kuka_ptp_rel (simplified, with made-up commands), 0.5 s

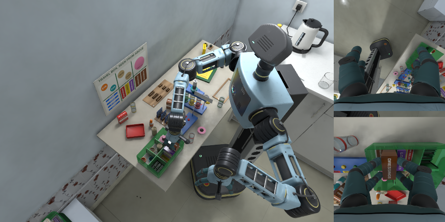R joints 81 -6 -92 70 -99 86 -149, 441 109 111, 2 0 -100, 70 72 1, 28, tips 19 -22 130, 19 22 131, -19 22 131, -19 -22 131. L joints 115 96 -86 122 -75 115 10, 322 400 319, 0 -1 -100, 94 -34 0, 112, tips 19 66 131, 19 -66 131, -19 -66 131, -19 66 131. Torso joints 819. Base. Camera 548 645 1190, -7 -57 -82, -99 11 1

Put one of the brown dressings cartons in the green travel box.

R: PTP_REL {A1 -1.28, A2 -0.35, A3 -1.18, A4 -1.04, A5 -0.76, A6 -1.51, A7 -0.35}
R: GRIP(13.3)
R: SET_thumb({thumb_x 0.0, thumb_y -2.4, thumb_z 1.1})
R: SET_index({index_x 0.0, index_y 2.7, index_z 1.2})
R: SET_middle({middle_x 0.0, middle_y 3.9, middle_z 1.9})
R: SET_ring({ring_x 0.0, ring_y -3.9, ring_z 1.9})
